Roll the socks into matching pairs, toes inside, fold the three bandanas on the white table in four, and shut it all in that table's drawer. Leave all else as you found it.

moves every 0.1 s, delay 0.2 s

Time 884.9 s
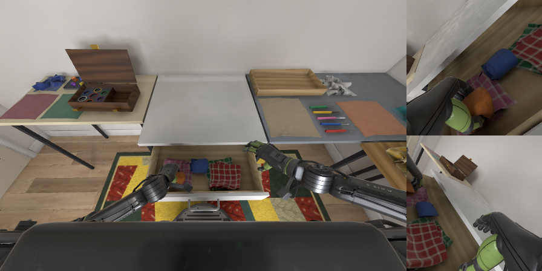C555 R555631315477593530444463574084t515497625i521596626m504596625r488597621l473596607e635564243 L470661303500600496495496400041t515479625i521423626m504423625r488427622l472425610e402614241 E500555

hold
hold
hold
hold
hold
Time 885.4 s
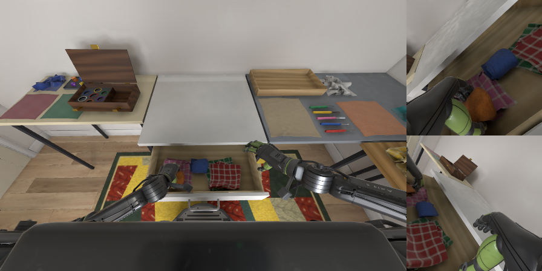C555 R555631315477593530444463574084t515497625i521596626m504596625r488597621l473596607e635564243 L470661303500600496495496400059t515490624i521416626m504416625r488416622l472414609e402614241 E500555

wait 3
L499501501t500511500i500489500m500489500r500489500l501493499
L499501502t500512500i500488500m500488500r500488500l501492498
L500500502
L500500502l500496498
L500500502l499497499
L499500502
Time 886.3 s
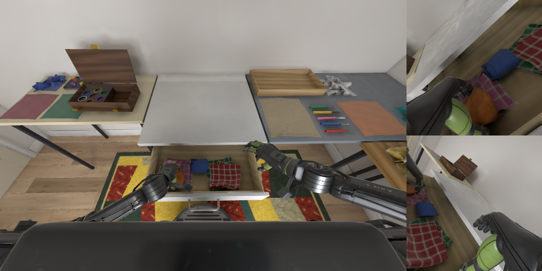C555 R555631315477593530444463574084t515497625i521596626m504596625r488597621l473596607e635564243 L470660303500600496495496400081t515501624i521405626m504405625r488405622l473406607e402614241 E500555

hold
L499501501
hold
hold
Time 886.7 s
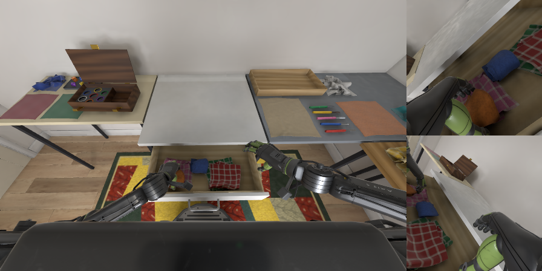C555 R555631315477593530444463574084t515497625i521596626m504596625r488597621l473596607e635564243 L470660304500600496495496400083t515502624i521404626m504404625r488404622l472403606e402614241 E500555

L500501500
hold
L500500500
L500496501498503500500e496496510
L499490502496507501500
L499486502494509501500
L499483502494510500500
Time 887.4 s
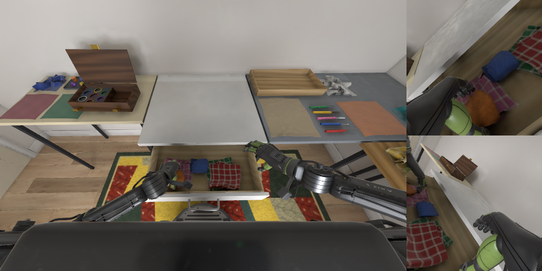C555 R555631315477593530444463574084t515497625i521596626m504596625r488597621l473596607e635564243 L470658304499600494492494401083t515502624i521404626m504404625r488404622l472403606e401614243 E500555

L498479503499509499500
L495476503505507499500
L492473503508506498500
L489473504509507497500
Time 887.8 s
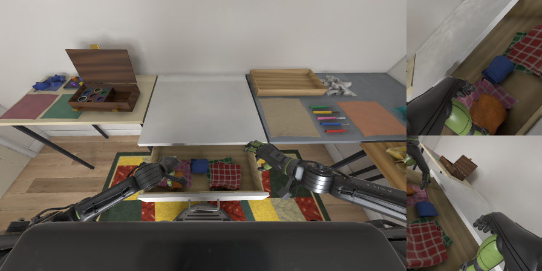C555 R555631315477593530444463574084t515497625i521596626m504596625r488597621l473596607e635564243 L469650305498600490479490403083t515502624i521404626m504404625r488404622l472403606e398610249 E500555

L486477504510510496500
L483480505510512496500
L480484505510512495500
L478486505509512495500
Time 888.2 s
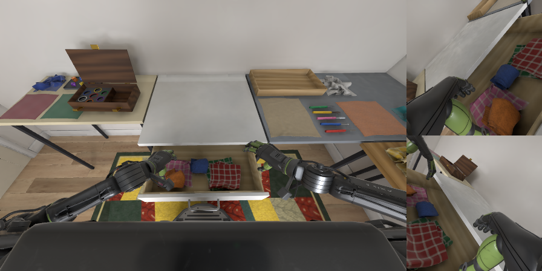C555 R555631315477593530444463574084t515497625i521596626m504596625r488597621l473596607e635564243 L464639307502600505466505406083t515502624i521404626m504404625r488404622l472403606e388601247 E500555

L478489505508511496500
L479492505507510496500
L480495504506509496500
L482496504506507497500
